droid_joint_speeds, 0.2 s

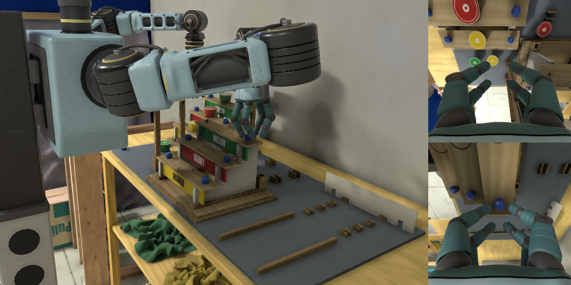R joints 107 42 -98 112 -80 93 -111, 428 -148 202, 1 -9 -100, 100 -1 2, 27, tips 19 -21 131, 19 22 131, -19 14 132, -19 -15 131. L joints 115 50 -103 104 -74 93 -39, 464 209 240, 0 0 -100, -1 -100 0, 30, tips 18 23 131, 19 -23 131, -19 -23 131, -19 23 131. Torso joints 675. Base. Camera -164 -862 477, 53 79 -31, 84 -55 3

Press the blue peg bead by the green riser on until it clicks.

[0.00, 0.00, 0.02, -0.02, 0.01, 0.02, -0.02, 0.79, 0.000, 0.012, 0.000, 0.000, -0.024, 0.000, 0.000, 0.000, 0.000, 0.000, 0.000, 0.000, 0.00, 0.00, 0.00, -0.01, 0.00, 0.00, 0.00, 0.73, 0.000, 0.000, 0.000, 0.000, 0.000, 0.000, 0.000, 0.000, 0.000, 0.000, 0.000, 0.000, 0.000, 0.000, 0.000, 0.00]
